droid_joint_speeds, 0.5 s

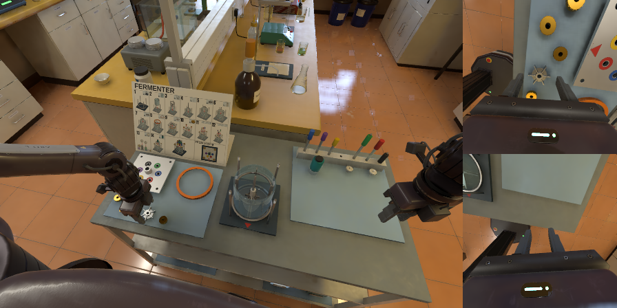R joints 120 59 -124 115 -76 10 122, 431 -279 272, 0 0 -100, 36 -93 0, 34. L joints 81 76 -124 103 -48 -11 33, 343 402 47, 1 0 -100, 99 17 1, 68. Torso joints 825. Base. Camera 128 23 751, 60 18 -78, 29 -96 0

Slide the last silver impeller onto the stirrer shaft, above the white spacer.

[0.00, 0.00, 0.00, 0.00, 0.00, 0.00, 0.00, 0.69, -0.19, -0.08, 0.09, -0.11, 0.09, 0.00, -0.02, 0.74, -0.002, 0.000, 0.000, 0.000]
